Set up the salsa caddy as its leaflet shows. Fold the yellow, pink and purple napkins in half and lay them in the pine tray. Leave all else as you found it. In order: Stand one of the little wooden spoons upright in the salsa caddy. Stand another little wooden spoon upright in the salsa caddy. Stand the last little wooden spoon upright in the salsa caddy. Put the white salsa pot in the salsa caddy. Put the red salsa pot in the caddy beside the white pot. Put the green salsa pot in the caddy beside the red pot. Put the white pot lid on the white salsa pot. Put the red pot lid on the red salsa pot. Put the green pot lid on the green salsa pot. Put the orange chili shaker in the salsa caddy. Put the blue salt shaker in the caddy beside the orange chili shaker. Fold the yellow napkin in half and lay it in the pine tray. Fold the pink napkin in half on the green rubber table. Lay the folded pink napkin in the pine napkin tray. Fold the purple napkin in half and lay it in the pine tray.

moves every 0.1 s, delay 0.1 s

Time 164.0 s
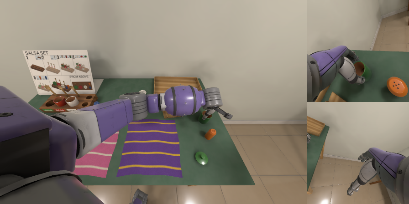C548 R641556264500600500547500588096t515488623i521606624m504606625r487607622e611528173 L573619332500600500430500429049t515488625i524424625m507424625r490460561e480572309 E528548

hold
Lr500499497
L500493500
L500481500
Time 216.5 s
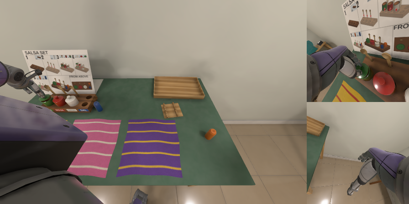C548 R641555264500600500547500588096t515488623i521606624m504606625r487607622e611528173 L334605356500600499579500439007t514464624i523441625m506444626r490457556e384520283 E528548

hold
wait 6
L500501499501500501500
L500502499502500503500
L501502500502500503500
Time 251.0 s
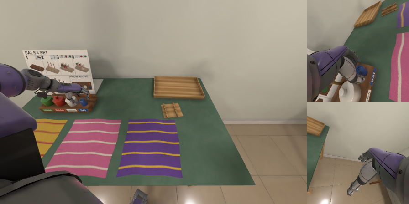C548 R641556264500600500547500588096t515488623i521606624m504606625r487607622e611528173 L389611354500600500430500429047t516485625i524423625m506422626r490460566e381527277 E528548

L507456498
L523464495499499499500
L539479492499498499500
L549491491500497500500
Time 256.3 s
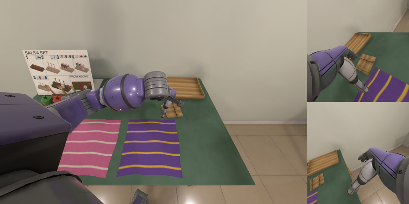C548 R614556288437567540567520571096t515488623i521606624m504606625r487607622e613532178 L515596328500600500453500412096t515513623i521394624m504394625r487393622e431571311 E528548

R474489527508517543500e502505507
R477490527505518547500e502507507
R481490527503518551500e503507511
R486490525501519553500e502507510
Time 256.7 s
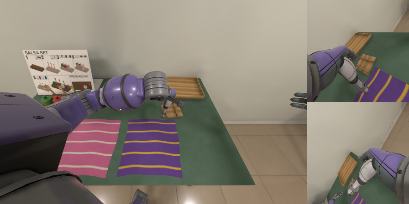C548 R603549301423512563556560557096t515488623i521606624m504606625r487607622e614535182 L515596328501600500453500412096t515513623i521394624m504394625r487393622e431571311 E528548

R492493524498519555500e502507509
R497497522496519557500e502507510
R502504521494520560500e502507512
R505510519492521562500
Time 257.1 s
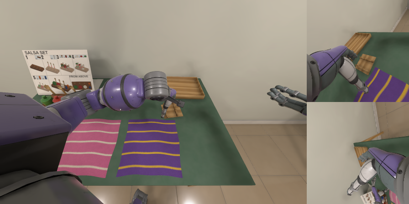C548 R602545310451466580512589545096t515488623i521606624m504606625r487607622e614537185 L515596328500600500453500412096t515513623i521394624m504394625r487393622e431571311 E528548

R508518517491521563500
R508525514490520562500
R507531512489520562500
R503534510489520562500
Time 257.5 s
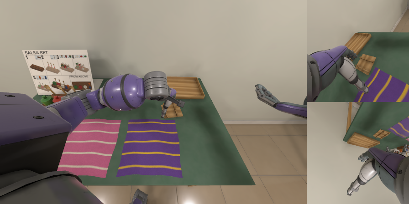C548 R608554318517463591444572540096t515488623i521606624m504606625r487607622e615541191 L515596328500600500453500412096t515513623i521394624m504394625r487393622e431571311 E528548

R498537507489521561500e501506513
R493538504489522559500e501504516
R487536503490522556500e501502517
R481533501490522554500e500501519
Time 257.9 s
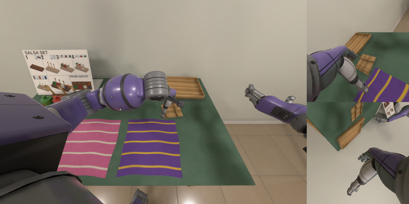C548 R607574320559522577420506560096t515488623i521606624m504606625r487607622e615544199 L515596328500600500453500412096t515513623i521394624m504394625r487393622e431571311 E528548

R477528499490522550500e500499519
R472525497490522547500e500498521
R469521495489523543500e500496522
R469517493489522537500e500494521
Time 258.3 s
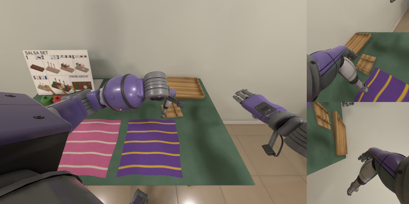C548 R596587318548571551455470584096t515488623i521606624m504606625r487607622e616543207 L515596328500600500453500412096t515513623i521394624m504394625r487393622e431571311 E528548

R469514491490522534500e500491520
R471512489490522529500e499491520
R473509487489521525500e499490519
R477508485490520520500e499490517
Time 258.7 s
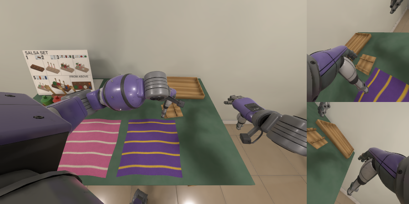C548 R584593314526592529493472596096t515488623i521606624m504606625r487607622e615541214 L515596328501600500453500412096t515513623i521394624m504394625r487393622e431571311 E528548

R480506484491519517500e498490516
R484504485491518514500e498490514
R487504485492516511500e498490512
R489503486493514508500e498491511
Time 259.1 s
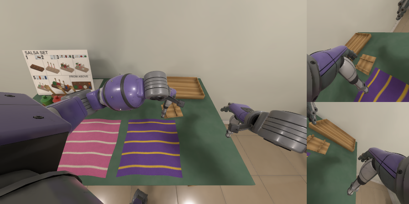C548 R574596305507599510528489595096t515488623i521606624m504606625r487607622e614535222 L515596328501600500453500412096t515513623i521394624m504394625r487393622e431571311 E528548

R492502487494513506500e498492510
R494502489495510504500e498494508
R496501491496508503500e498495506
R497501494497506502500e499497504
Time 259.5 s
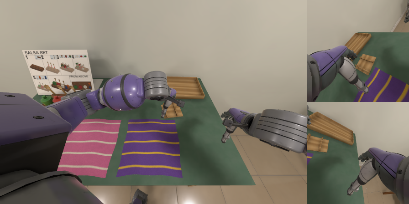C548 R571597300501600502544498590096t515488623i521606624m504606625r487607622e614533225 L515596328501600500453500412096t515513623i521394624m504394625r487393622e431571311 E528548

R498501496498503501500e499498503
R499500498499501500500
hold
hold
hold
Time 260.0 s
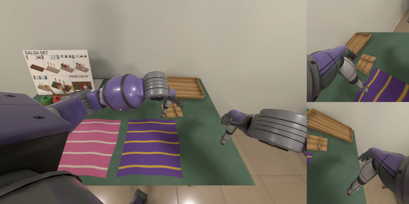C548 R571597299500600500547500588096t515488623i521606624m504606625r487607622e613532226 L515596328501600500453500412096t515513623i521394624m504394625r487393622e431571311 E528548

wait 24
B500501500
B499503501
B498505503
B496507504
B495510505
